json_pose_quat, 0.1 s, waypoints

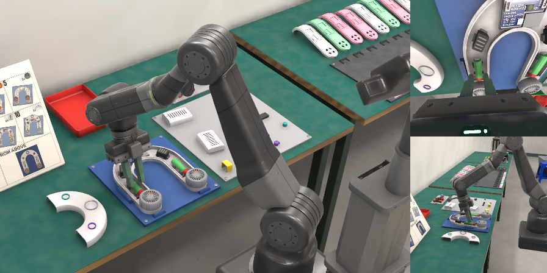R 467 160 45, -34 0 -94, 0 -100 0, 22. Base. Camera -643 893 1259, 59 -51 -62, -62 -78 6
{"arm": {"position": [0.467, 0.160, 0.045], "rotation": [0.001, 0.985, 0.001, -0.174], "gripper": 0.022}, "base": [0.000, 0.000, 0.000]}

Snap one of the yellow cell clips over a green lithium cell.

{"arm": {"position": [0.448, 0.085, 0.075], "rotation": [-0.025, 0.969, -0.213, -0.125], "gripper": 0.038}}
